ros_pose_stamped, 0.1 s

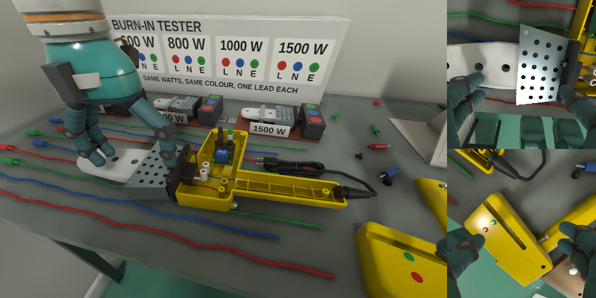R 330 -198 87, 2 1 -100, 69 -72 0, 89, tips 0 -54 146, 12 53 147, -12 53 147. L 342 192 75, 0 -3 -100, 8 -100 3, 90, tips 0 54 145, 12 -53 147, -12 -53 147. Base. Head 14 40. Camera 190 20 245, 75 18 -64, 23 -97 0
right_pose: {position: {x: 0.3302, y: -0.1981, z: 0.0874}, orientation: {x: -0.929, y: -0.371, z: -0.010, w: 0.002}}
right_gripper: {position: 0.0895}
right_thumb: {thumb_x: 0.0000, thumb_y: -0.0537, thumb_z: 0.1456}
right_index: {index_x: 0.0115, index_y: 0.0528, index_z: 0.1468}
right_middle: {middle_x: -0.0115, middle_y: 0.0529, middle_z: 0.1469}
left_pose: {position: {x: 0.3421, y: 0.1915, z: 0.0747}, orientation: {x: 0.999, y: 0.041, z: -0.002, w: 0.016}}
left_gripper: {position: 0.0899}
left_thumb: {thumb_x: 0.0000, thumb_y: 0.0543, thumb_z: 0.1454}
left_index: {index_x: 0.0115, index_y: -0.0527, index_z: 0.1471}
left_middle: {middle_x: -0.0115, middle_y: -0.0527, middle_z: 0.1468}
base: {forward: 0.0000, left: 0.0000, turn_left: 0.000}
head: {pan: 0.237, tilt: 0.697}

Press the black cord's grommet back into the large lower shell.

right_pose: {position: {x: 0.3348, y: -0.1984, z: 0.0864}, orientation: {x: -0.955, y: -0.297, z: -0.010, w: 0.002}}
right_gripper: {position: 0.0901}
right_thumb: {thumb_x: 0.0000, thumb_y: -0.0540, thumb_z: 0.1455}
right_index: {index_x: 0.0115, index_y: 0.0533, index_z: 0.1467}
right_middle: {middle_x: -0.0115, middle_y: 0.0535, middle_z: 0.1468}
left_pose: {position: {x: 0.3412, y: 0.1914, z: 0.0689}, orientation: {x: 0.999, y: 0.040, z: -0.006, w: 0.002}}
left_gripper: {position: 0.0925}
left_thumb: {thumb_x: 0.0000, thumb_y: 0.0562, thumb_z: 0.1461}
left_index: {index_x: 0.0115, index_y: -0.0531, index_z: 0.1471}
left_middle: {middle_x: -0.0115, middle_y: -0.0531, middle_z: 0.1468}
base: {forward: -0.0001, left: 0.0000, turn_left: 0.000}
